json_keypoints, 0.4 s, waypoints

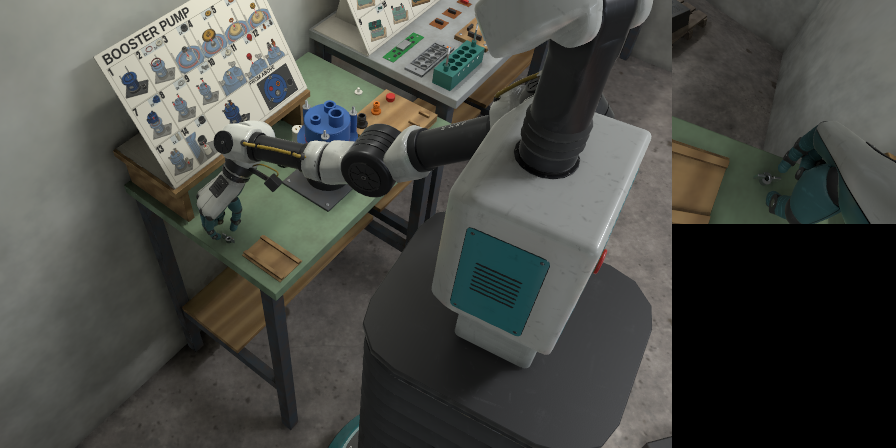R 588 -84 804, 0 0 -100, 38 93 0, 13, tips 15 27 125, 16 66 125, 6 44 74, -10 40 66, -21 39 60. Base. Camera -74 542 1898, 33 -54 -77, -86 -52 0
{"arm": {"points": [588.6, -83.2, 924.2, 582.0, -98.6, 804.3, 594.3, -68.5, 804.2], "thumb": [15.2, 27.3, 124.5], "index": [15.5, 65.9, 125.4], "middle": [6.3, 43.8, 74.1], "ring": [-9.7, 40.4, 65.8], "little": [-20.9, 39.4, 59.7]}, "base": [0.0, 0.0, 0.000]}

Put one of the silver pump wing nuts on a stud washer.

{"arm": {"points": [588.3, -84.2, 918.2, 582.2, -98.4, 798.2, 594.1, -68.8, 798.3], "thumb": [15.4, 28.2, 124.6], "index": [15.4, 65.4, 125.3], "middle": [6.3, 43.9, 74.2], "ring": [-9.8, 40.4, 65.8], "little": [-21.5, 39.3, 58.9]}, "base": [0.1, 0.1, 0.000]}
